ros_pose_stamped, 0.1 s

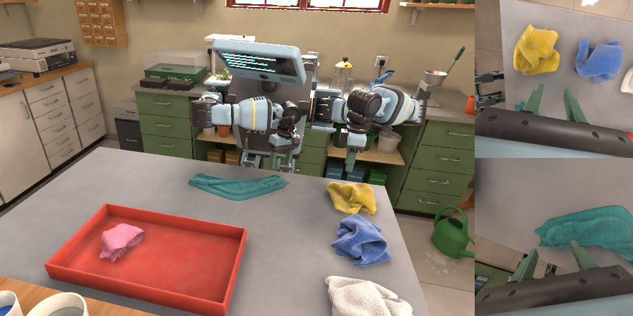R 359 86 888, 7 -7 -100, 66 -75 10, 64. L 482 311 994, -1 1 -100, 100 -7 -1, 40. Base. Camera 1348 124 1476, -85 -18 -50, -22 98 2
right_pose: {position: {x: 0.3586, y: 0.0863, z: 0.8878}, orientation: {x: 0.935, y: 0.351, z: 0.018, w: 0.045}}
right_gripper: {position: 0.0637}
left_pose: {position: {x: 0.4821, y: 0.3107, z: 0.9936}, orientation: {x: -0.733, y: -0.680, z: 0.001, w: 0.005}}
left_gripper: {position: 0.0395}
base: {forward: 0.0000, left: 0.0000, turn_left: 0.000}

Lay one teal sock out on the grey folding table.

right_pose: {position: {x: 0.3598, y: 0.0874, z: 0.8559}, orientation: {x: 0.934, y: 0.351, z: 0.024, w: 0.054}}
left_pose: {position: {x: 0.4820, y: 0.3106, z: 0.9933}, orientation: {x: -0.733, y: -0.680, z: 0.001, w: 0.005}}
base: {forward: 0.0001, left: -0.0002, turn_left: 0.000}
